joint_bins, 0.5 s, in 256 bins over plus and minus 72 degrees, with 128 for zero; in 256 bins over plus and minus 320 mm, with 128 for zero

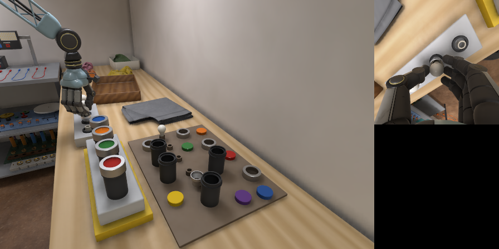R joints -36 54 -50 113 -118 -45 -42, 663 -21 911, 1 0 -100, -99 16 -1, 30, tips 0 -28 176, 30 22 177, 0 26 178, -30 23 177. Torso joints 585. Camera -123 -554 1279, 88 9 -46, 11 -99 2

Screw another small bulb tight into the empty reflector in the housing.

120 137 115 129 140 118 205 25 128 128 128 128 128 128 128 128 128 128 128 128 127
